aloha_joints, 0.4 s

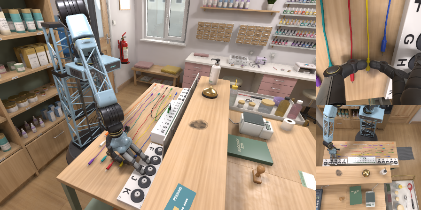R joints 36 56 11 88 -8 32 -36, 743 -351 9, 11 3 -99, 97 21 12, 4, tips 0 -15 159, 30 124 157, 0 12 161, -30 124 157. Torso joints 592. Camera 1168 -727 682, -46 72 -52, 83 56 4
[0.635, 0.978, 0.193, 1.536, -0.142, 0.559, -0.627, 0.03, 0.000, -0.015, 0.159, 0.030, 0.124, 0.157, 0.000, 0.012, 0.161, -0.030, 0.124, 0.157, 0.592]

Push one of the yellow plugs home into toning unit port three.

[0.634, 0.981, 0.193, 1.536, -0.143, 0.557, -0.627, 0.00, 0.000, -0.008, 0.153, 0.030, 0.113, 0.166, 0.000, -0.001, 0.153, -0.030, 0.114, 0.166, 0.591]
